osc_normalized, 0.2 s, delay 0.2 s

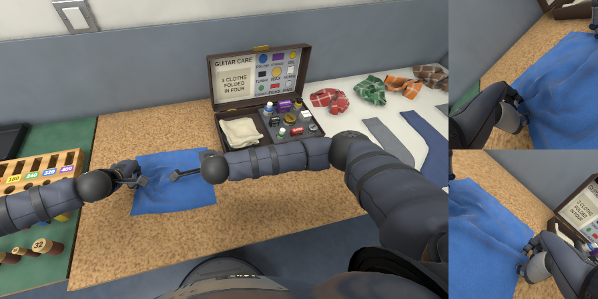R 459 2 14, 0 0 -100, 100 8 0, 5, tips 16 33 122, 16 62 124, 6 43 68, -10 40 60, -21 40 55. L 456 238 14, 0 0 -100, -100 7 0, 3, tips 15 -34 122, 16 -61 123, 6 -43 69, -10 -40 60, -21 -39 55. Base. Head -8 55. Camera 121 -10 627, 57 -8 -82, -14 -99 0

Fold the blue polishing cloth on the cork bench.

[0.000, 0.000, 0.000, 0.000, 0.000, 0.000, 0.44, 0.002, -0.019, 0.000, -0.003, 0.020, 0.000, 0.000, 0.000, 0.000, 0.000, 0.001, 0.006, 0.000, 0.000, 0.000, 0.000, 0.000, 0.000, 0.000, 0.000, 0.000, 0.43, 0.000, 0.023, 0.000, -0.003, -0.015, 0.000, 0.000, 0.000, 0.000, 0.001, -0.002, 0.012, 0.002, -0.002, 0.006, 0.000, 0.000, 0.000, 0.000, 0.000]
